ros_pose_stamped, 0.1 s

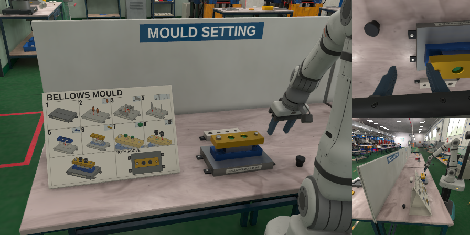R 137 -398 135, 17 -30 -94, 88 48 0, 52. Base. Camera 279 595 622, 19 -88 -43, -97 -22 2
pose: {position: {x: 0.1373, y: -0.3985, z: 0.1346}, orientation: {x: 0.503, y: 0.846, z: -0.088, w: 0.153}}
gripper: {position: 0.0519}
base: {forward: 0.0000, left: 0.0000, turn_left: 0.000}

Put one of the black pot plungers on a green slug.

pose: {position: {x: 0.0862, y: -0.4019, z: 0.1216}, orientation: {x: 0.503, y: 0.846, z: -0.090, w: 0.150}}
base: {forward: -0.0002, left: 0.0000, turn_left: 0.001}
